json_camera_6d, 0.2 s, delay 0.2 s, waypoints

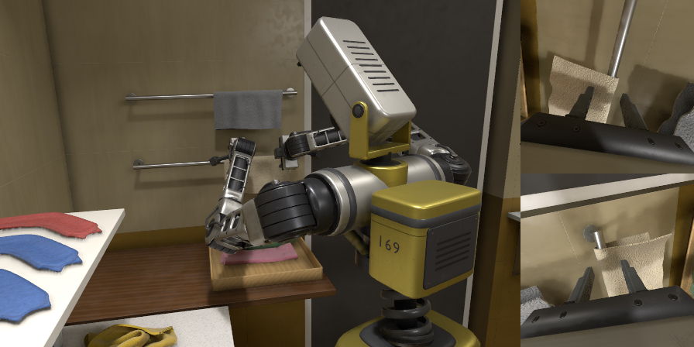R 76 -57 1321, -18 13 97, 9 99 -12, 49. L -91 -46 1293, -20 12 97, -9 -99 11, 49. Base. Camera 571, -3 -97 -23
{"right": {"position": [0.076, -0.057, 1.321], "rotation": [0.979, -0.071, 0.192, 0.095, 0.989, -0.117], "gripper": 0.049}, "left": {"position": [-0.091, -0.046, 1.293], "rotation": [-0.975, 0.063, -0.211, -0.087, -0.990, 0.107], "gripper": 0.049}, "base": [0.000, 0.000, 0.000]}

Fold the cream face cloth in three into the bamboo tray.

{"right": {"position": [0.073, -0.055, 1.345], "rotation": [0.978, -0.063, 0.197, 0.089, 0.989, -0.122], "gripper": 0.049}, "left": {"position": [-0.094, -0.044, 1.317], "rotation": [-0.976, 0.059, -0.212, -0.085, -0.989, 0.119], "gripper": 0.049}, "base": [0.000, 0.000, 0.000]}
